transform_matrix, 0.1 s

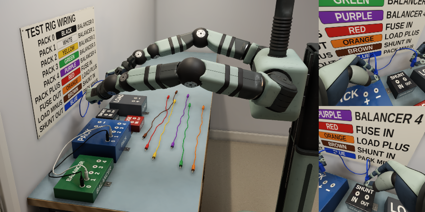R 740 -46 171, 7 69 -72, 100 -9 2, 0, tips 12 31 105, 13 49 107, 5 38 53, -9 36 47. L 730 110 181, 7 -71 -70, -100 -8 -1, 1, tips 12 -31 105, 13 -51 106, 6 -38 55, -8 -36 48. Base. Camera 265 1253 678, 17 -90 -40, -98 -19 1
right matrix: 0.047 0.996 0.074 0.740 0.716 -0.085 0.693 -0.046 0.697 0.020 -0.717 0.171; gripper: 0.000; thumb: 0.012 0.031 0.105; index: 0.013 0.049 0.107; middle: 0.005 0.038 0.053; ring: -0.009 0.036 0.047
left matrix: 0.050 -0.997 0.067 0.730 -0.699 -0.083 -0.710 0.110 0.713 -0.012 -0.701 0.181; gripper: 0.001; thumb: 0.012 -0.031 0.105; index: 0.013 -0.051 0.106; middle: 0.006 -0.038 0.055; ring: -0.008 -0.036 0.048
base: 0.000 0.000 0.000

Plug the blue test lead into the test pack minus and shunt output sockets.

right matrix: 0.048 0.996 0.076 0.741 0.714 -0.087 0.695 -0.047 0.699 0.020 -0.715 0.141; thumb: 0.014 0.047 0.099; index: 0.016 0.031 0.100; ring: -0.009 0.035 0.047
left matrix: 0.049 -0.997 0.064 0.731 -0.699 -0.080 -0.710 0.110 0.713 -0.010 -0.701 0.154; gripper: 0.000; thumb: 0.013 -0.038 0.102; index: 0.014 -0.042 0.103; middle: 0.006 -0.038 0.054
